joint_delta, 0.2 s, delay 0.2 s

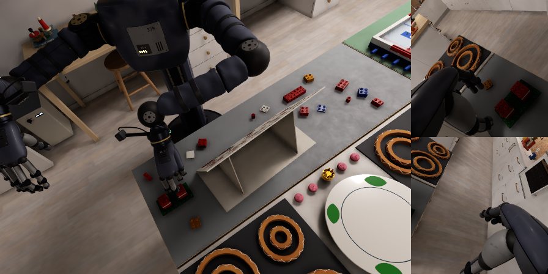R joints 85 44 -53 92 -111 91 -154, 610 -226 334, 0 0 -100, 97 25 0, 96, tips 15 -12 123, 21 106 124, 4 106 125, -13 107 122, -28 104 102. L joints 92 24 -98 97 53 -81 89, 598 58 142, 1 1 -100, -98 -18 -2, 53, tips 15 -13 124, 24 -80 125, 6 -80 125, -10 -41 63, -21 -39 58. Torso joints 667. Base. Camera 893 267 796, -55 -12 -83, 4 98 -17

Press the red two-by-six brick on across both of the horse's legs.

L546618543601574565311499t500499500i500500500m500500500r500500503l500500502 B500500500
